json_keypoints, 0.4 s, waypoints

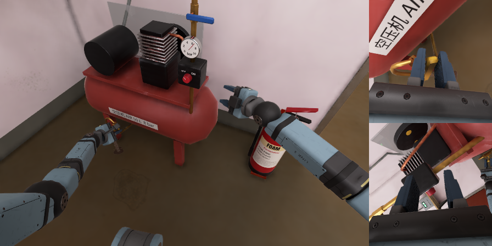R 730 21 627, 66 71 -25, -45 10 -89, 42. L 707 538 306, 88 -13 -45, -45 -51 -74, 19. Camera 145 22 1092, 65 18 -74, 26 -96 0
{"right": {"points": [651.0, -63.7, 656.8, 744.1, 18.1, 654.2, 716.3, 24.3, 598.9]}, "left": {"points": [601.4, 553.3, 359.7, 698.7, 527.9, 291.5, 716.0, 547.4, 319.8]}}

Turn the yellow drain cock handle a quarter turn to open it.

{"right": {"points": [650.0, -63.8, 656.7, 743.4, 17.8, 654.5, 715.7, 24.2, 599.1]}, "left": {"points": [607.2, 563.9, 374.2, 711.3, 549.9, 315.2, 717.7, 565.2, 326.3]}}
